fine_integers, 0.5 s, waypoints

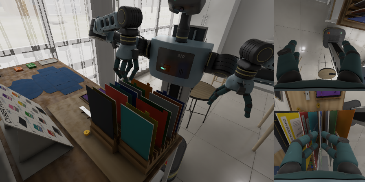R 422 -99 301, 8 -1 -100, -97 21 -8, 7, tips 19 -12 131, 19 12 131, -19 12 131, -19 -12 131. L 273 300 233, 0 0 -100, 0 -100 0, 112, tips 19 66 131, 19 -66 131, -19 -66 131, -19 66 131. Base. Camera 854 209 576, -72 -42 -55, -53 85 5
42219,-9862,30051,-19366,24018,-872,734,1863,-1179,13118,1857,1175,13062,-1857,1218,13062,-1857,-1182,13139,27329,29988,23334,-31408,-3,36,11170,1857,6611,13104,1857,-6607,13105,-1857,-6607,13105,-1857,6614,13101,0,0,0

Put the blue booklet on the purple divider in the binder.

42816,-6662,25251,-19536,23676,-1104,624,1863,-1196,13124,1857,1183,13057,-1857,1141,13054,-1857,-1174,13143,27228,29995,23354,-31416,-2,20,11170,1857,6610,13104,1857,-6607,13105,-1857,-6607,13105,-1857,6614,13101,45,52,-7
